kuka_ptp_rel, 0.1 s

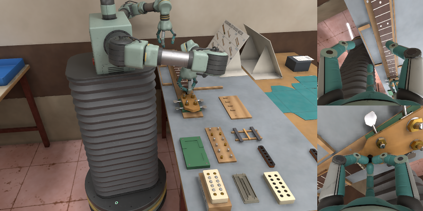R joints 84 24 -99 119 -131 99 45, 388 -61 56, 0 0 -100, -93 -36 0, 9, tips 0 -13 132, 11 6 132, -11 6 133. L joints 84 73 -72 122 -130 125 7, 381 372 188, 1 0 -100, 100 4 1, 81, tips 0 49 147, 42 -24 146, -42 -25 147. Torso joints 370. Base. Camera -21 -1134 709, 19 82 -55, 97 -24 -2

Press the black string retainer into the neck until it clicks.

R: GRIP(0.9)
R: SET_thumb({thumb_x 0.0, thumb_y 0.9, thumb_z 0.0})
R: SET_index({index_x -0.9, index_y -0.5, index_z 0.0})
R: SET_middle({middle_x 2.0, middle_y -0.7, middle_z 0.1})
L: GRIP(81.5)
